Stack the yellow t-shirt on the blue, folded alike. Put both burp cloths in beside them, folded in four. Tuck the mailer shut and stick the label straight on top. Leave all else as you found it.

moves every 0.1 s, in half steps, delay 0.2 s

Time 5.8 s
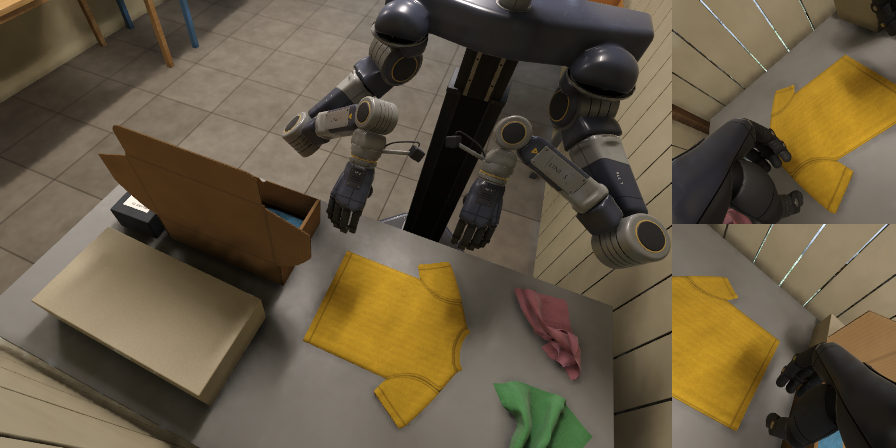C554 R519671372500600500460500408032t515523624i521570625m504570625r488571622l472573609e486668441 L579671365500600500540500592036t515479624i521428625m504427626r488427622l473425609e646642342

hold
hold
hold
hold
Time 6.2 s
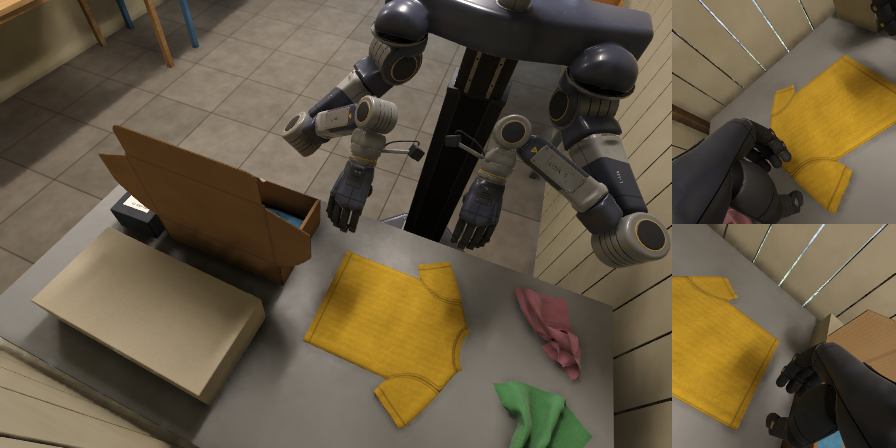C554 R518671373500600500460500408032t515523624i521570625m504570625r488571622l472573609e486668441 L578671366500600500540500592036t515479624i521428625m504427626r488427622l473425609e646642342

hold
hold
R501530501 L499530501e513486498
R501560501 L499560501e525472493
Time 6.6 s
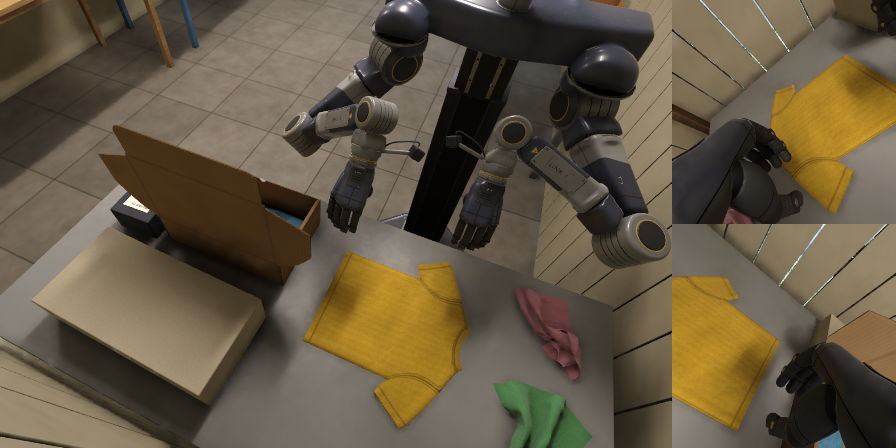C554 R518671373500600500460500408032t515523624i521570625m504570625r488571622l472573609e486668441 L578671366500600500540500592036t515479624i521428625m504427626r488427622l473425609e646642342

R503568503 L500568500e520476496
R503568503 L500568500e514498502
R501570501 L500568500e513516506
R501568501 L499568501e509522508
